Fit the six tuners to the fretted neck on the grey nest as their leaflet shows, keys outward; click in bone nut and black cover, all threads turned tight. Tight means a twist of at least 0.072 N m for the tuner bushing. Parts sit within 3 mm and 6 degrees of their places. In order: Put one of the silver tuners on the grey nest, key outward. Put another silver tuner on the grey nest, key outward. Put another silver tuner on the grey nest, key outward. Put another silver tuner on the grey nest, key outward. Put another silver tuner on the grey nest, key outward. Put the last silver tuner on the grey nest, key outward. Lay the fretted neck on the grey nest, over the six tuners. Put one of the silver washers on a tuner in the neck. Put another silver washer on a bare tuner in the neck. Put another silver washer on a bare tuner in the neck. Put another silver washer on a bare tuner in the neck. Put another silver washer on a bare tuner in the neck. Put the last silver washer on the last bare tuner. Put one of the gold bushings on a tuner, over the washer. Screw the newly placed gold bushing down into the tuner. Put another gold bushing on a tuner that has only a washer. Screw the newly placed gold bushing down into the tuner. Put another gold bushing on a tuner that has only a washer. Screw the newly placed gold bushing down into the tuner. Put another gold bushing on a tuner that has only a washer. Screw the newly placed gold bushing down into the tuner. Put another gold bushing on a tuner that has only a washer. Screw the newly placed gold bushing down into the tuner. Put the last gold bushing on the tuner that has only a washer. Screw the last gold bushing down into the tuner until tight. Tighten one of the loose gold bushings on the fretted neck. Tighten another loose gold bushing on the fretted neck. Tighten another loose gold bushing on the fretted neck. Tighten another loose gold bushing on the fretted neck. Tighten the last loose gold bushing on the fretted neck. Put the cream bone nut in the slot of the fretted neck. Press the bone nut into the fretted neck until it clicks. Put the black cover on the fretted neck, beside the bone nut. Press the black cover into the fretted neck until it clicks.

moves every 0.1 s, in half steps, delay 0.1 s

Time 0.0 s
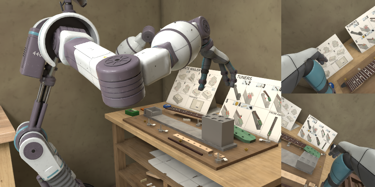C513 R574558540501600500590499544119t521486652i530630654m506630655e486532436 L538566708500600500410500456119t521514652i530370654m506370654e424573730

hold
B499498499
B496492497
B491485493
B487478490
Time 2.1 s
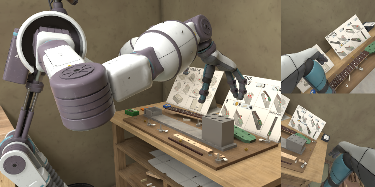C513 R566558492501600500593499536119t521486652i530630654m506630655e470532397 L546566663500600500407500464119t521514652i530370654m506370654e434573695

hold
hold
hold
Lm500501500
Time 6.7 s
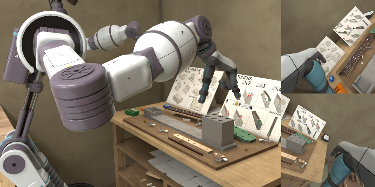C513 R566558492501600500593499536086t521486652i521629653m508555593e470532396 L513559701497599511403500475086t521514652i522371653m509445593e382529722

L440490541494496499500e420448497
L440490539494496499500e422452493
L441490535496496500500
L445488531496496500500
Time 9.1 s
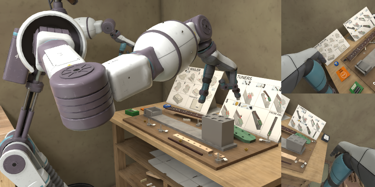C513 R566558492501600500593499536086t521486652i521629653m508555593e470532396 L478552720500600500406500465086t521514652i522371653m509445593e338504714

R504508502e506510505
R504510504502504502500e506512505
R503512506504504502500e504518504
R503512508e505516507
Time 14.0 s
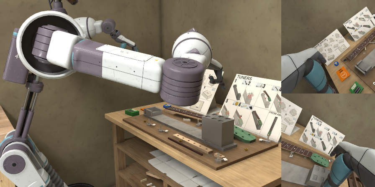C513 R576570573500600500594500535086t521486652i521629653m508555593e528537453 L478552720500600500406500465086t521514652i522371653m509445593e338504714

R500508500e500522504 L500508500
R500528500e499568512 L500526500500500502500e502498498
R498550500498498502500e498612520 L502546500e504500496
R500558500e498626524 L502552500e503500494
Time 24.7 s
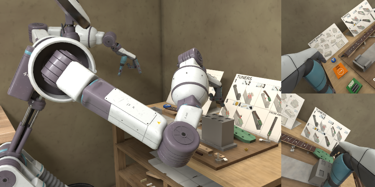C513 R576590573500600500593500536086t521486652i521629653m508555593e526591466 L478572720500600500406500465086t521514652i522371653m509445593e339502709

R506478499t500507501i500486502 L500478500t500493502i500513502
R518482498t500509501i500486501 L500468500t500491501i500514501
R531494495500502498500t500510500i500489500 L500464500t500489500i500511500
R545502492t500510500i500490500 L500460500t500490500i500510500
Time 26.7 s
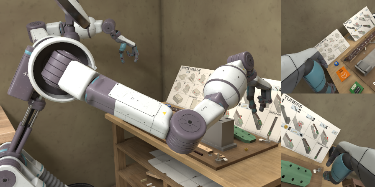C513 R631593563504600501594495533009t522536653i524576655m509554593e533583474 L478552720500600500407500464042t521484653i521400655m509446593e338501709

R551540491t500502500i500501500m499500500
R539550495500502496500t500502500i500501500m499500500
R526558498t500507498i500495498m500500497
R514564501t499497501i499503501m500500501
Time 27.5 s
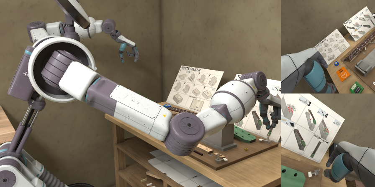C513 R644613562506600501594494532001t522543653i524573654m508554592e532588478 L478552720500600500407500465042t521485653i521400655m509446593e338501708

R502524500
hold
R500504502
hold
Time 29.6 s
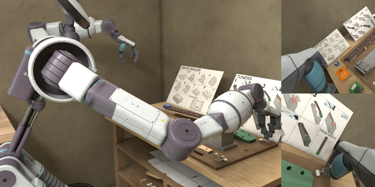C513 R643625566507600502594493532000t522547654i525571655m508554593e530593481 L478552720500600500407500464042t521485653i521400655m509446593e338501708

Rt500503499i500498499m500500497
Ri500497499m500499496
Rt500504499i500496499m500500496
Rm500500496
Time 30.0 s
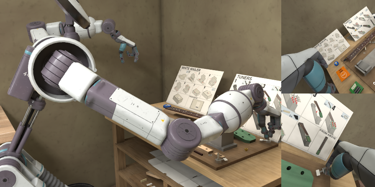C513 R643625566507600502594493532000t521548653i524571655m508554590e530593481 L478552720500600500407500464042t521485653i521400655m509446593e338501708

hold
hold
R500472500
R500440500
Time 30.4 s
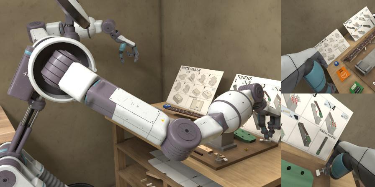C513 R643625566507600502594493532000t521548653i524570655m509554587e530593481 L478552720500600500407500464042t521485653i521400655m509446593e338501708

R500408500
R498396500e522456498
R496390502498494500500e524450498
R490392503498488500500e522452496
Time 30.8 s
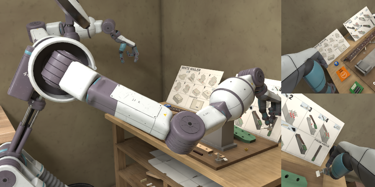C513 R643605566507600502594492533000t521548653i524570655m509554587e533587481 L478552720500600500407500464042t521485653i521400655m509446593e338501708

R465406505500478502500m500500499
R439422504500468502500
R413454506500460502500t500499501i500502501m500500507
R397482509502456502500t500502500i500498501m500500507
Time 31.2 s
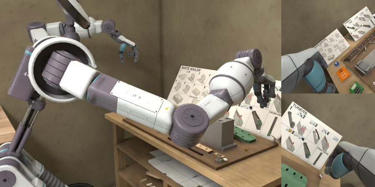C513 R634586567507600503586492550000t521550653i525568654m509554586e536579477 L478552720500600500407500465042t521485653i521400655m509446593e338501708

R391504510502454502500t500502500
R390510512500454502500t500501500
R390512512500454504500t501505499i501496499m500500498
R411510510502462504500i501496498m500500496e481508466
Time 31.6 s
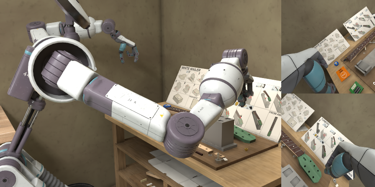C513 R610586570507600505565492575000t521550654i525568656m509554593e531583466 L478552720500600500407500465042t521485653i521400655m509446593e338501708

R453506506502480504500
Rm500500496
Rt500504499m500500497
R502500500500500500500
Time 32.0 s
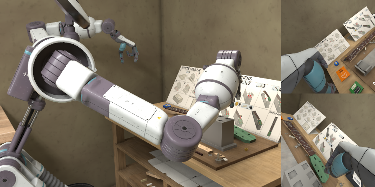C513 R601587571505600506555492583000t522552653i525568655m509554588e528584462 L478552720500600500407500464042t521485653i521400655m509446593e338501708

R504492498t500501499i500498499
R510484497500498498500t500495500i499503500m500500503
R529498493498494498500t500489500i499508500m500500506
R551524487496490498500t500489500i499508500m500500506
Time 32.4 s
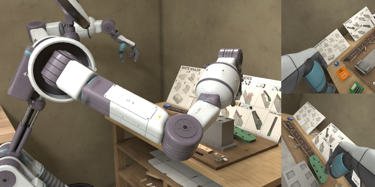C513 R603585570506600506554492584000t521549653i524570655m509554588e529583462 L478552720500600500407500465042t521485653i521400655m509446593e338501708

R570544482496488496500t500493500
R582552479498486496500
R589554476499486494500
R589556476499486494500
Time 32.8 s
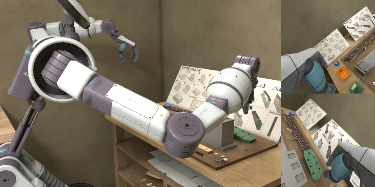C513 R619594566507600504546493589005t521540653i524577655m509554593e530583466 L478552720500600500407500464042t521485653i521400655m509446593e338501708

R589556476497486492500
R589556476497486492500
R591554476499486492500
R591556476499486494500
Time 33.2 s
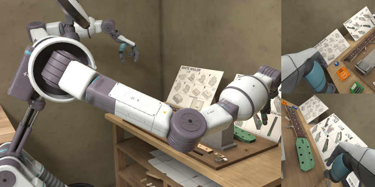C513 R638606560511599504536492593005t521540653i524577655m509554593e534582474 L478552720500600500407500464042t521485653i521400655m509446593e338501708

R586554478497488494500
R582550479497490492500
R564542486497492492500
R539534490499494494500
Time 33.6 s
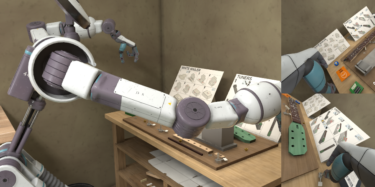C513 R656618556514599504527492596005t521540653i524577655m509554593e540577489 L478552720500600500407500464042t521485653i521400655m509446593e338501708

R518522496
R508508499498500498500
hold
hold
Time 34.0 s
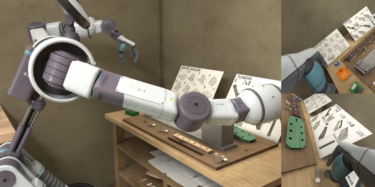C513 R660621555516599504524492597005t521540653i524577655m509554593e542573496 L478552720500600500407500464042t521485653i521400655m509446593e338501708

R492514501
R486524503
R488528501
R496520502
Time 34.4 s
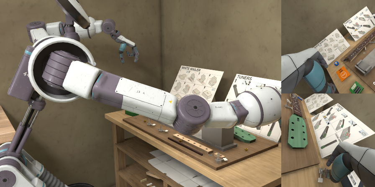C513 R658625555516599503525493597005t521540653i524577655m509554593e541576494 L478552720500600500407500464042t521485653i521400655m509446593e338501708

R500518502
R502516502
R502510500
hold
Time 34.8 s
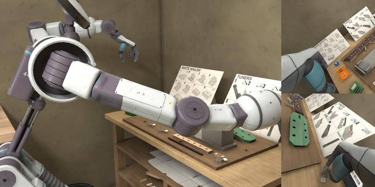C513 R658628555516599503525493597005t521540653i524577655m509554593e540578495 L478552720500600500407500464042t521485653i521400655m509446593e338501708

hold
R500500500t500504500i500497500
Rt500505500i500496500
Rt500505500i501495500
Rt500505500i501495500
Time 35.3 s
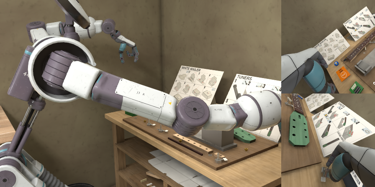C513 R658628555516599503525493597001t521543653i524574655m509554593e540578495 L478552720500600500407500464042t521485653i521400655m509446593e338501708

Rt500504500i501495500
Rt500504500i500495500
Rt500502499i500498499
Rt500503498i500497498m500500497
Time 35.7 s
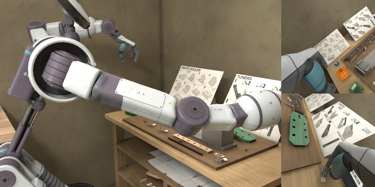C513 R658628556516599503525493597000t521547654i524570656m509554593e540577495 L478552720500600500407500464042t521485653i521400655m509446593e338501708

Rt501506498i501496498m500499496
Ri501495499m500499496
Rm500500496
hold
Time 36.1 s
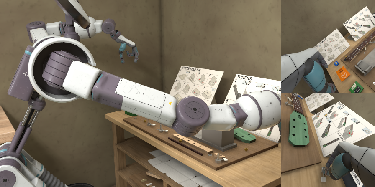C513 R658629555516599503525493597000t521548653i525570655m509554589e540578495 L478552720500600500407500465042t521485653i521400655m509446593e338501708

hold
R498490500
R496478500
R496472498
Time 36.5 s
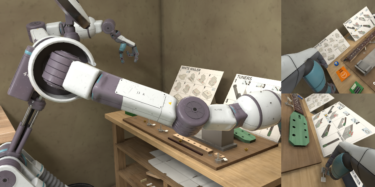C513 R658628556516599503525493597000t521547653i525570655m509554587e540578495 L478552720500600500407500464042t521485653i521400655m509446593e338501708

R496476498
R498486500
hold
hold
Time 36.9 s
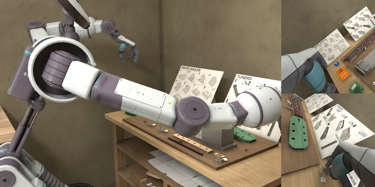C513 R657623555516599503525493597000t521548653i525570655m509554587e540577493 L478552720500600500407500464042t521485653i521400655m509446593e338501708

hold
hold
R494472499e501490484
R490444499
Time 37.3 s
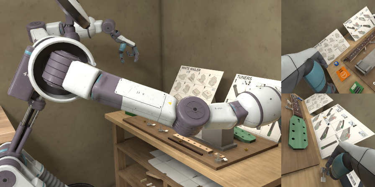C513 R657623555516599503525493597000t521548653i525570655m509554587e540577493 L478552720500600500407500464042t521485653i521400655m509446593e338501708

R486416497500504500500
R478408496500508502500
R462406501500516500500
R445418507500522500500
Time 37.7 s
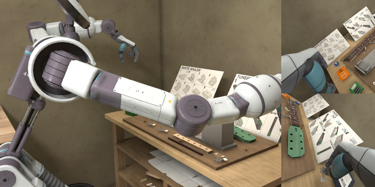C513 R653605555517599502529493595000t521548653i525570655m509554587e540574486 L478552720500600500407500464042t521485653i521400655m509446593e338501708

R422442515502530502500
R408458520502536502500
R399478523500538500500e468524431
R397484525500536500500
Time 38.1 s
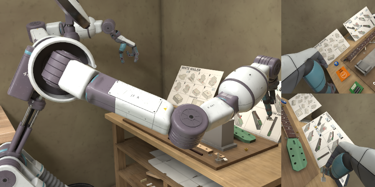C513 R636593558517599498550493586000t521548653i525570655m509554587e535578471 L478552720500600500407500465042t521485653i521400655m509446593e338501708

R395490527502536502500
R397488527502538502500
R397490525500538502500
R397490527500538502500
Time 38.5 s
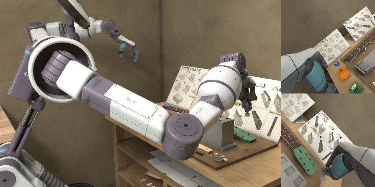C513 R614590564516598495572492569000t521548653i525570655m509554587e529582462 L478552720500600500407500465042t521485653i521400655m509446593e338501708

R397490527500538502500
R399488527498538502500
R399486527498538502500t500504499m500500499
R401490525498536502500
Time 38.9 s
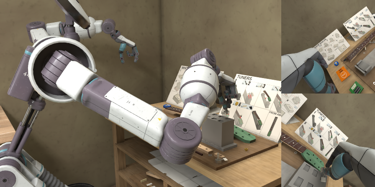C513 R592588569514599491588491546000t521548653i525570655m509554587e528587463 L478552720500600500407500464042t521485653i521400655m509446593e338501708

R414498522498532502500
R432506518496528502500e508512545
R463522513496520504500e505510531
R488534505498512504500
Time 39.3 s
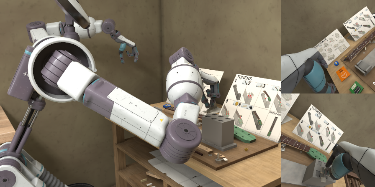C513 R575588573512599488596491525000t521547653i525569655m509554586e529591472 L478552720500600500407500464042t521485653i521400655m509446593e338501708

R500528502
R502510500
R500500500498500500500
hold
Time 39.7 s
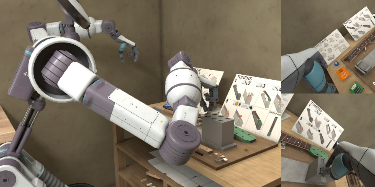C513 R574592573510599487597493522000t521547653i525569655m509554586e528592473 L478552720500600500407500465042t521485653i521400655m509446593e338501708

hold
R500500500500502500500
R500502498500504498500
R500504498
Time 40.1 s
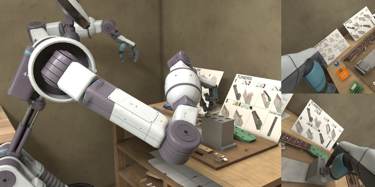C513 R574592573511599487597492521000t521547653i525569655m509554586e528592474 L478552720500600500407500464042t521485653i521400655m509446593e338501708

R500504500
R500504500
R500506500
R500506500
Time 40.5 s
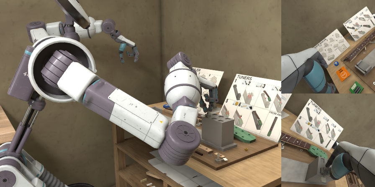C513 R574593573511598487598492520000t521547653i525569655m509554586e528593474 L478552720500600500407500464042t521485653i521400655m509446593e338501708

hold
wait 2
R500502500t501505499
R500504500t501503499i500497499
Rt500501500i500499500
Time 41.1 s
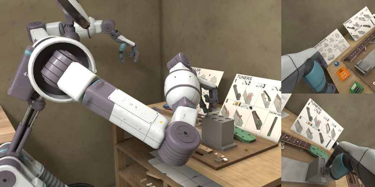C513 R574594573511598487598492520000t521547653i525569655m509554586e528593473 L478552720500600500407500464042t521485653i521400655m509446593e338501708

R500502500500502500500t500499500i500501500
hold
Rt500499500i500501500
Rt500499500i500501500
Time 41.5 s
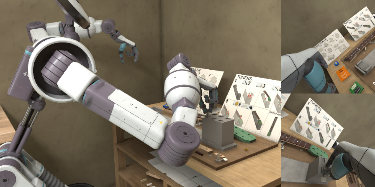C513 R574594573511598487598491519000t521546654i525571655m509554586e528594474 L478552720500600500407500464042t521485653i521400655m509446593e338501708

Rt500497500i500503500
Rt500494500i499506500m500500502
R500496500i499505500m500500505
R500474500500502500500m500499504
R500456496500506500500m500500503
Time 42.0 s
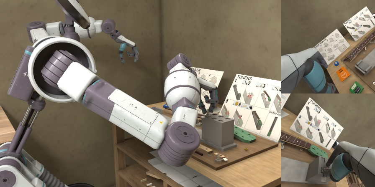C513 R574594573511598486598492519004t521541654i524576655m509554588e528594474 L478552720500600500407500464042t521485653i521400655m509446593e338501708

R500464478504516500500m500501503
R498492456506524503500e494498479
R496522431506528503500e481502448
R498540415506530501500e471500427
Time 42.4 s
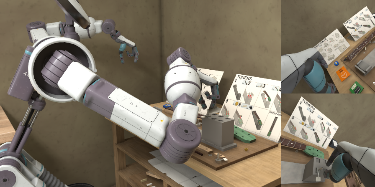C513 R574588569509599488599492509006t521540653i524577655m509554592e529592473 L478553721500600500407500464042t521485653i521400655m509446593e338501708

R496550409506532501500e461504416
R494550409506532501500e457508422
R494552409504532500500e451512425
R494552407504532498500e448510427
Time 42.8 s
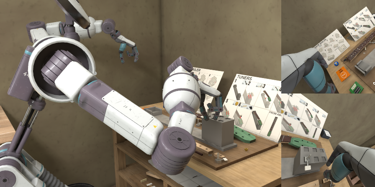C513 R573598550507599492599492485006t521540654i524577655m509555593e521593457 L478552720500600500407500465042t521485653i521400655m509446593e338501708

R496552407504532498500e446506429
R494552407506532499500e444506433
R496548413504530498500e448500437
R495546423504526498500e453496443
